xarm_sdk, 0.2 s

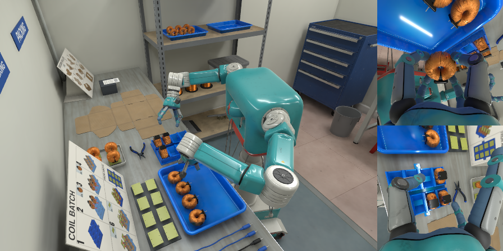R 479 36 963, 26 55 -79, 84 -53 -10, 76, tips 0 -45 123, 97 0 108, 0 45 123, -96 0 109. L 400 264 936, -14 -57 -81, 95 15 -27, 56, tips 0 36 123, 35 0 123, 0 -33 123, -34 0 123. Base. Camera 510 957 1604, -11 -81 -58, -99 15 -2
right.set_servo_cartesian([479.4, 36.4, 963.1, -172.8, -36.9, 53.3])
right.set_gripper_position(515)
right.move_thumb(0.0, -44.8, 122.8)
right.move_index(96.8, 0.0, 107.8)
right.move_middle(0.0, 44.9, 123.0)
right.move_ring(-96.1, 0.0, 108.5)
left.set_servo_cartesian([400.1, 264.1, 935.7, -161.8, 31.6, 108.5])
left.set_gripper_position(374)
left.move_thumb(0.0, 35.8, 122.7)
left.move_index(34.8, 0.0, 123.0)
left.move_middle(0.0, -33.1, 122.6)
left.move_ring(-34.2, 0.0, 123.0)
base.move(0.0, 0.0, 0.0)

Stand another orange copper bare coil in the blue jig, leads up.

right.set_servo_cartesian([474.9, 48.0, 984.5, -173.8, -42.4, 66.6])
right.set_gripper_position(514)
right.move_thumb(0.0, -45.2, 122.8)
right.move_index(96.7, 0.0, 107.9)
right.move_middle(0.0, 44.8, 122.9)
right.move_ring(-96.4, 0.0, 108.1)
left.set_servo_cartesian([418.7, 221.9, 948.0, -152.1, 36.4, 124.7])
left.set_gripper_position(277)
left.move_thumb(0.0, 17.8, 116.9)
left.move_index(7.8, -2.0, 113.0)
left.move_middle(0.0, -7.4, 112.4)
left.move_ring(-7.7, -2.0, 113.0)
base.move(0.1, 0.0, 0.0)
